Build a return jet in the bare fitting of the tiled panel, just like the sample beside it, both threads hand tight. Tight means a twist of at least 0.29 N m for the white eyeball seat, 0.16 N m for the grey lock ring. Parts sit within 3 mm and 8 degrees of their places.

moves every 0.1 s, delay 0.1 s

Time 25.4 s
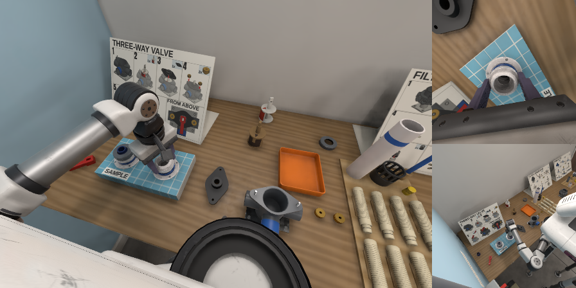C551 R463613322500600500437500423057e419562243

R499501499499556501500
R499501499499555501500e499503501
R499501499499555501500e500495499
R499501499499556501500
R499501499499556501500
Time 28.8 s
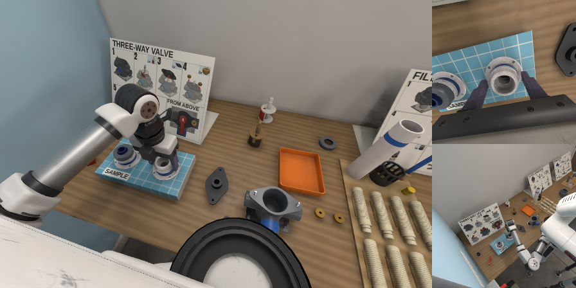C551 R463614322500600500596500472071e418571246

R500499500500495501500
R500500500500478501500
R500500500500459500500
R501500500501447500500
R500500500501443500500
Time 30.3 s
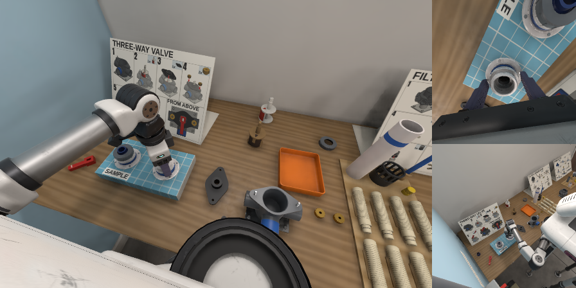C551 R463614322499600500444500583067e420553243

R501500500501442500500
R500500500500442500500e503490499
R499500500500441500500e499500498
R500500501501441500500
R500500500501442500500e500501499
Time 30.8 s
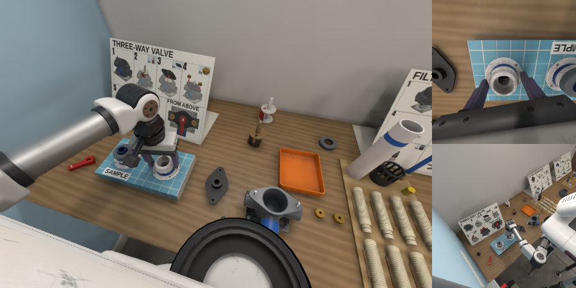C551 R463614322500600500400500495067e422547242

R500499500500442500500e500499499
R500500500500442500500e498505500
R500500500500442500500e499502500
R501500500501442500500
R500499500501441500500e501500501
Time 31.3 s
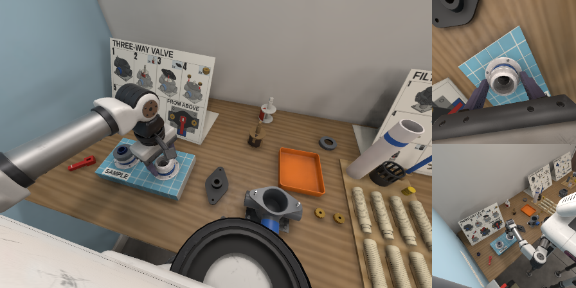C551 R463614322500600500452500412067e422547242

R500500500500441500500e500500500
R500500500500442500500
R500500500500442501500e501497501
R500499499500446500500e499502500
R500500500500465499500
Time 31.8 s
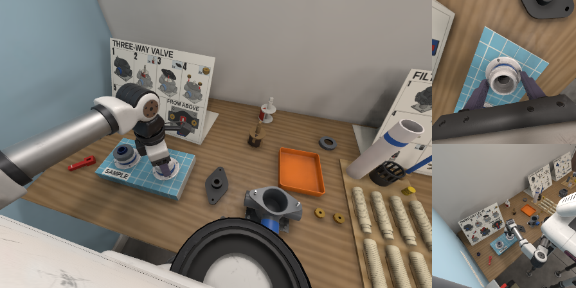C551 R463614322500600500551500414067e423544242

R499500500500485500500
hold
hold
R500500500500501500481
R500500500500502500500
R500500500500502500500
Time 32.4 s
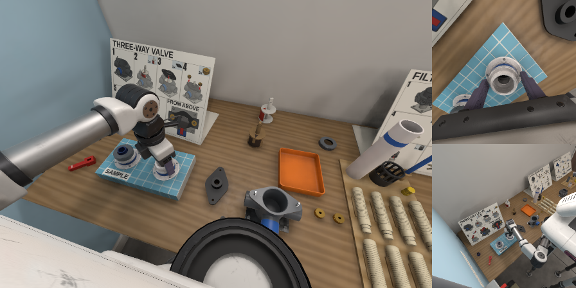C551 R463614322500600500568500427067e423544242

R500500500500502500500
R500500500500502500500
R500500500500505500500
R500500500500522500500
R500500500500541500500
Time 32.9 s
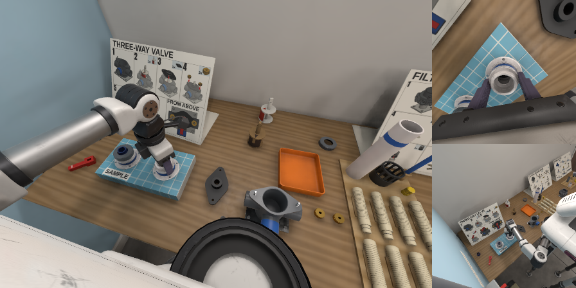C551 R463614322500600500566500425057e423545242

R500500500500553500500
R500500500499557500500e493523503
R500500499499558500500
R500500499499558500500
R500500499499558500500
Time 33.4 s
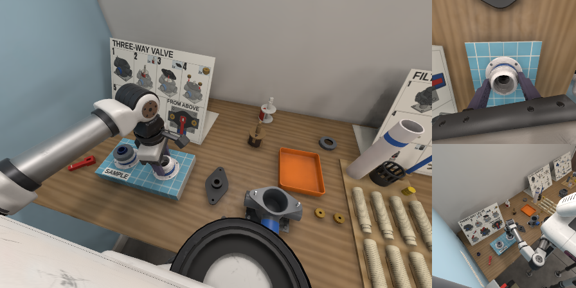C551 R463614322500600500493500400057e420554242

R500500499499558500500
R500500499499558500500
R500500499499559500500
R500500498499559500500
R500500498499558501500
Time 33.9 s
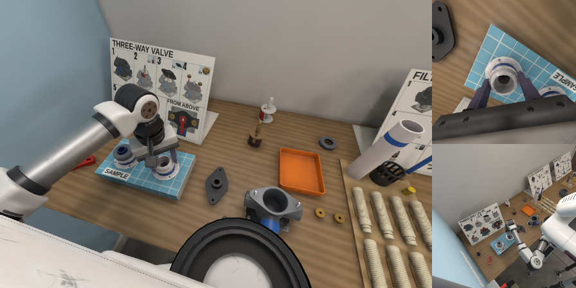C551 R463614322500600501407500463057e418563243

R500500498499558501500
R499500498499558501500e500499500
R499500499499559501500e501494501
R499500499499559501500
R499500499499558501500e500504504
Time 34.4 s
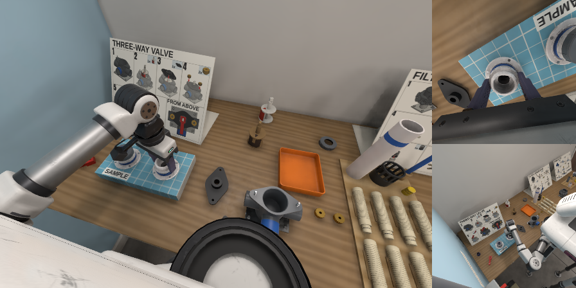C551 R463614322501600501421500561056e418566244

R499500499499558501500e500494499
R499500499499558501500
R499500499499558500500
R499500499499558500500e500497499
R499500499500559500500e502489498
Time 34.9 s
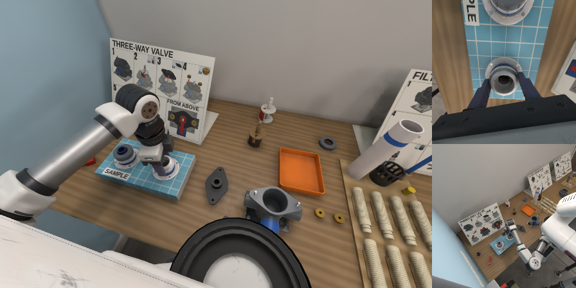C551 R463614322500600500511500599056e418568245

R499500499500559500500
R499500499499558500500
R499500499499558501500e500497500
R499500499500558501500e501494499
R499500499500558501500
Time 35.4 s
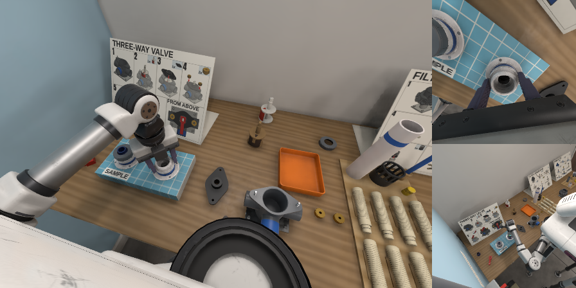C551 R463614322500600500591500542056e418567245

R499500499499555500500
R499500499499536500500
hold
hold
hold
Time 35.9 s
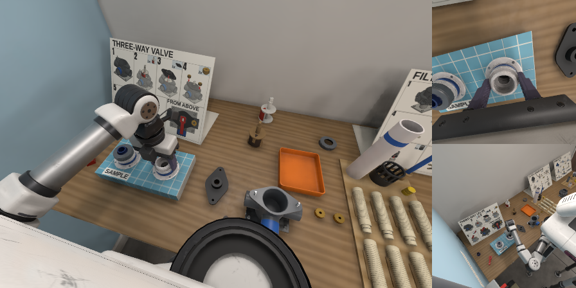C551 R463614322500600500596500471056e418570245

R500500500500500500500
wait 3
R500500499500499500515
R499500499500498501510
hold
R500500500500498500500
hold
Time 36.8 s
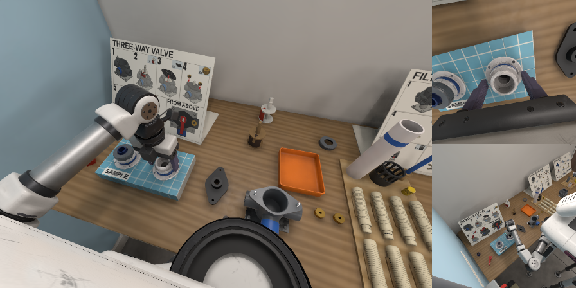C551 R463614322500600500596500472070e418570245

R500500500500495500500
R500500500500478500500
R500500500500459500500
R500500500500447500500
R500500500500443500500
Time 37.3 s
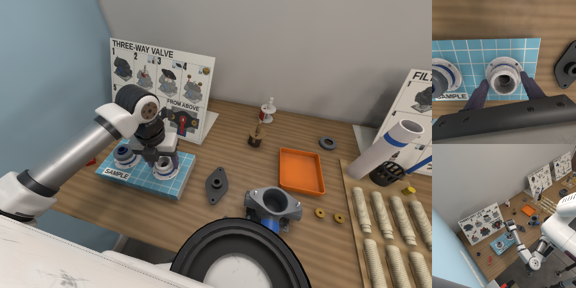C551 R463614322500600500600500493066e418568245

R500499500500442500500
R500500500500442500500
R500500500501442500500
R500500500501441500500
R500500500501441500500
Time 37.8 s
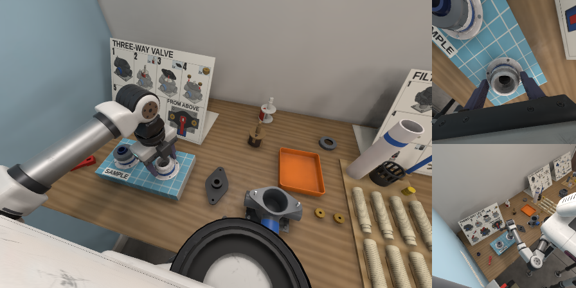C551 R463614322500600500551500586066e419560243

R500500500500442500500
R500500500500442500500
R501499501501442500500
R500500500501442500500
R500500500500442500500
